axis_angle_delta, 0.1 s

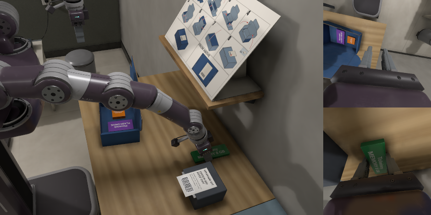R 681 -320 19, 38 -2 -92, 5 100 0, 48. L 314 188 303, 0 0 -100, -1 100 0, 30. Base. Camera 271 -818 846, 28 66 -69, 94 -34 5

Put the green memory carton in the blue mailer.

right position: 0.0 0.0 0.6; gripper: 4.0
left position: 0.0 0.0 0.0
base: 0.0 0.0 0.0
